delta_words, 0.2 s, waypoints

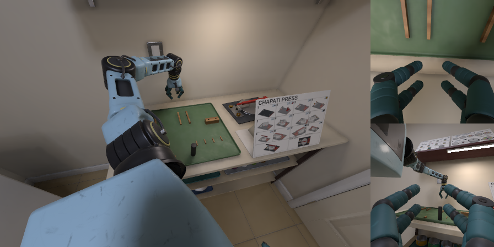R 191 442 -31, -45 -51 74, 87 -6 50, 36, tips 19 -26 131, 19 26 131, -19 26 131, -19 -27 131. L -69 443 687, -5 98 19, -97 0 -26, 30, tips 18 23 131, 19 -23 131, -19 -23 131, -19 23 131. Base. Head 63 46. Camera 1412, 0 72 70, 100 0 0

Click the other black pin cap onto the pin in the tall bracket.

R right 0 open 1t500500500i500500500m500500500r500500500 L right 0i500500500m500499500r500500500 B455521500
